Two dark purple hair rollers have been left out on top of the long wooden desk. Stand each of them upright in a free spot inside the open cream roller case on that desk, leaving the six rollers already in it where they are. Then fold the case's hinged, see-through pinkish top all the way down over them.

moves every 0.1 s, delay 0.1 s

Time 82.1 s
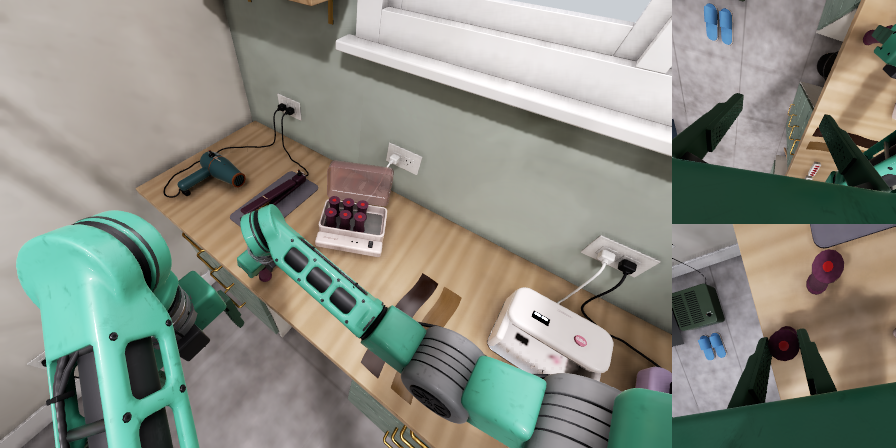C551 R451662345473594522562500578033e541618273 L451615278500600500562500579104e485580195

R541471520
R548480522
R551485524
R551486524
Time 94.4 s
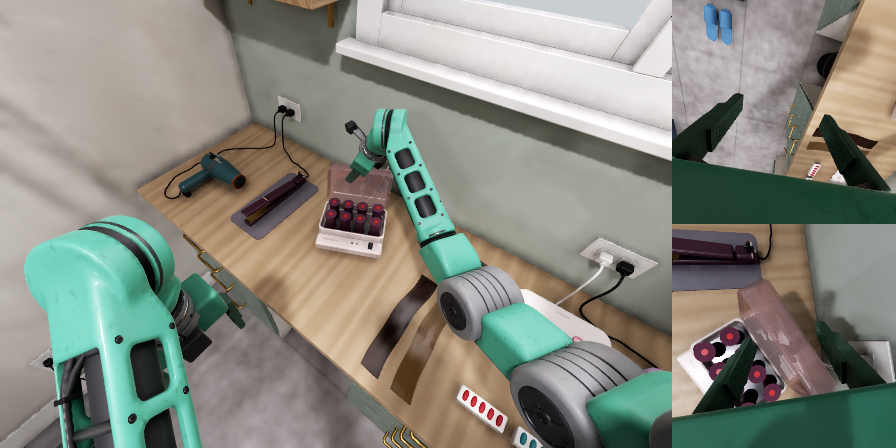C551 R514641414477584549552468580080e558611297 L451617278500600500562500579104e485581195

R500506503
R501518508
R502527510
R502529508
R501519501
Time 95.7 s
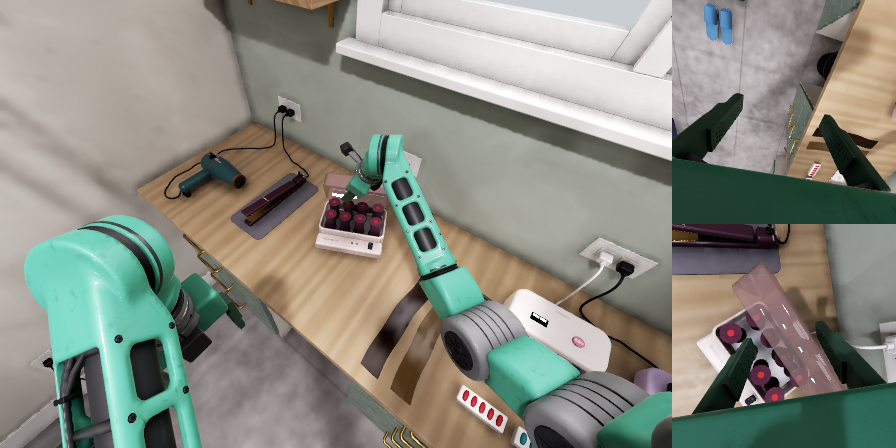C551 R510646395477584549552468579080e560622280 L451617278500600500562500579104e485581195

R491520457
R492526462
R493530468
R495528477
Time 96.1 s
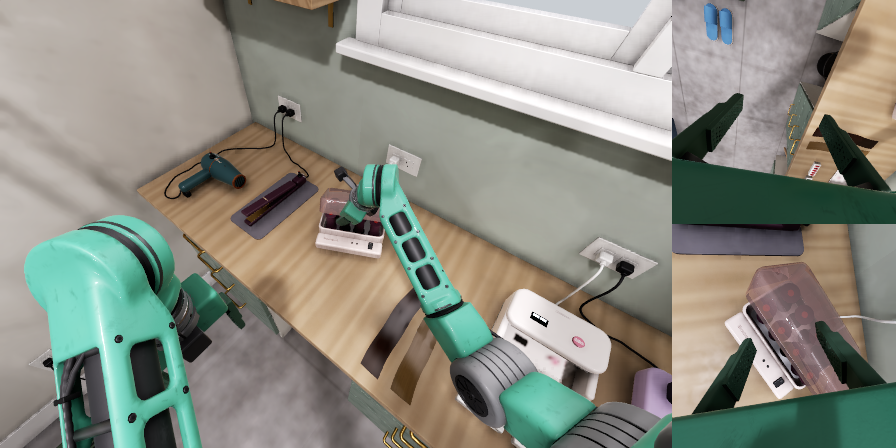C551 R507654379477584549552468579080e564628267 L451617278500600500562500579104e485581195

R496521485
R498512492
R499505497
hold
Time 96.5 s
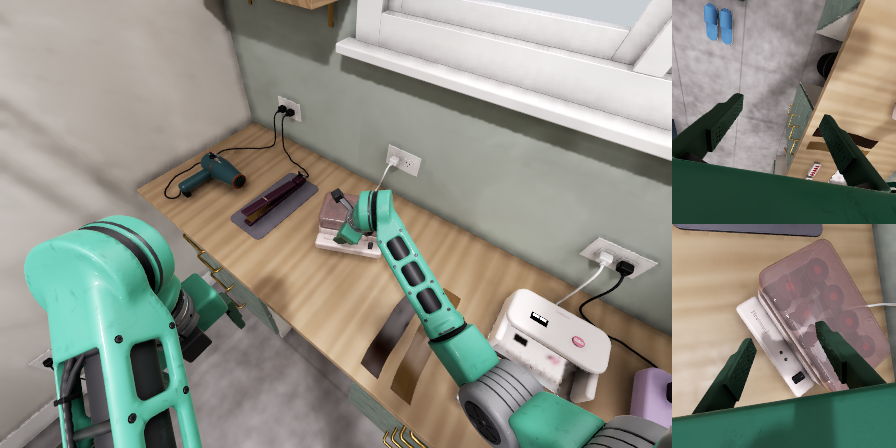C551 R505661374477584549552468579080e565630263 L451617278500600500562500579104e485581195

hold
R500487498499500500524
R500471495
R502454488
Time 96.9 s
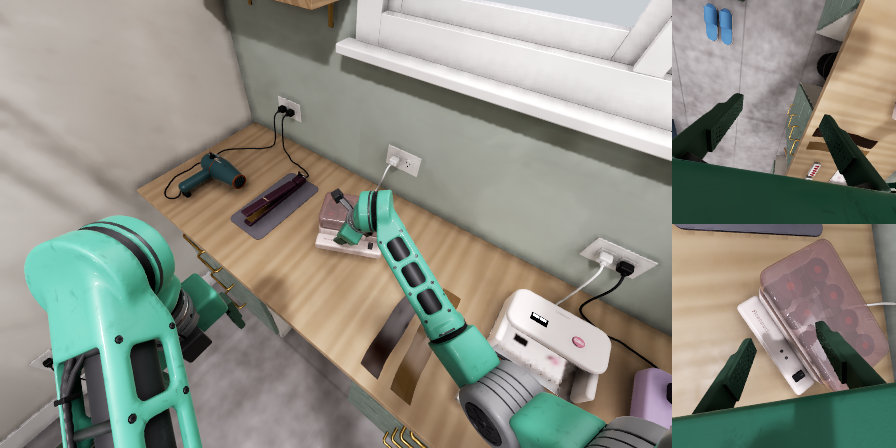C551 R505656373477584549552468579080e565629264 L451617278500600500562500579104e485581195

R504452479
R505460474
R504473475
R503487484
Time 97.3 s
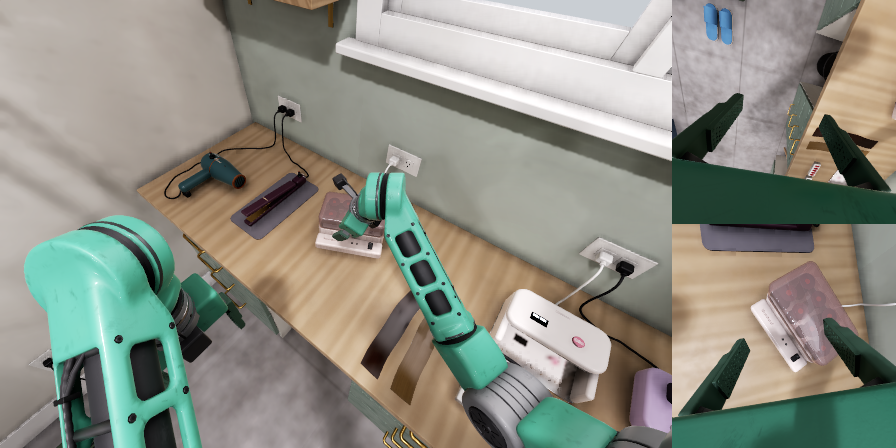C551 R507640364477584549552468579104e566628261 L451617278500600500562500579104e485581195

hold
hold
hold
R500500500
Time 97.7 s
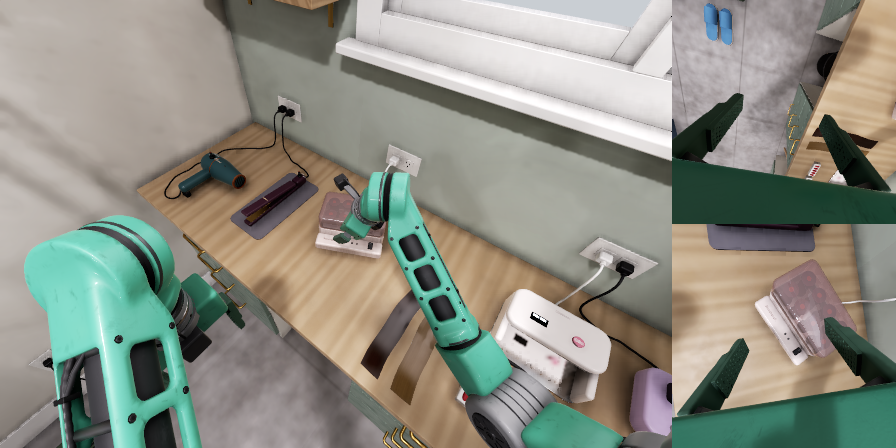C551 R507639363477584549552468580104e566628260 L451617278500600500562500579104e485581195

hold
hold
hold
hold
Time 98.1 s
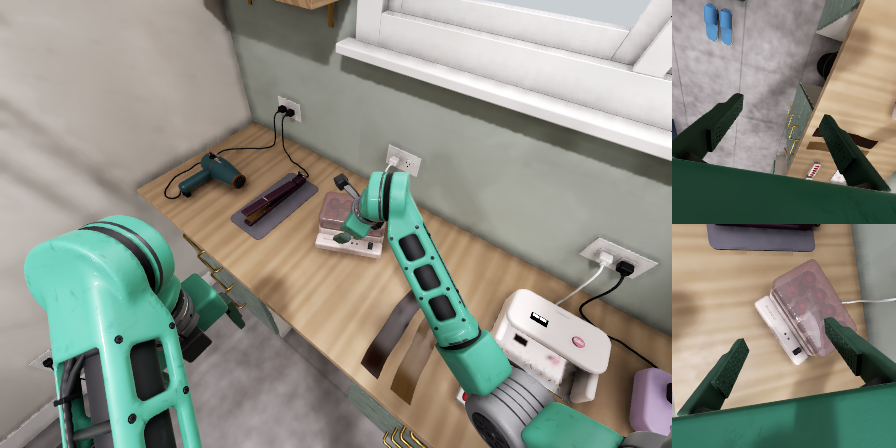C551 R507639363477584548552468580104e566628260 L451617278500600500562500579104e485581195

hold
hold
hold
hold
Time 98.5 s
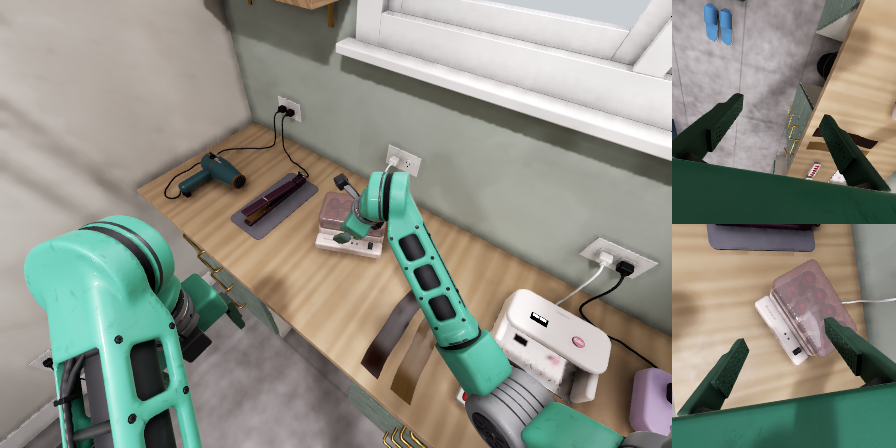C551 R507639363477584548552468580104e566628260 L451617278500600500562500579104e485581195

done
